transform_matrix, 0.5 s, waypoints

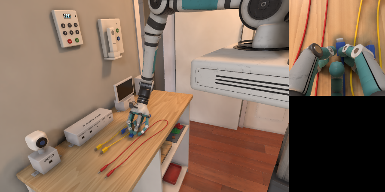R 514 137 18, -16 61 -78, 73 -46 -51, 22, tips 0 -14 147, 14 -2 146, 14 17 146, 13 -17 94, -23 -8 146. Base. Camera -38 570 512, 67 -63 -39, -71 -70 -9
matrix: 0.669 0.726 -0.156 0.514 0.644 -0.463 0.608 0.137 0.370 -0.507 -0.778 0.018; gripper: 0.022; thumb: 0.000 -0.014 0.147; index: 0.014 -0.002 0.146; middle: 0.014 0.017 0.146; ring: 0.013 -0.017 0.094; little: -0.023 -0.008 0.146
base: 0.000 0.000 0.000

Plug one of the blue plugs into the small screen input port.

matrix: 0.670 0.725 -0.162 0.514 0.639 -0.452 0.622 0.139 0.377 -0.520 -0.766 0.018; gripper: 0.025; thumb: 0.000 -0.014 0.146; index: 0.013 -0.006 0.147; middle: 0.015 0.022 0.146; ring: 0.013 -0.017 0.093; little: -0.025 -0.007 0.148
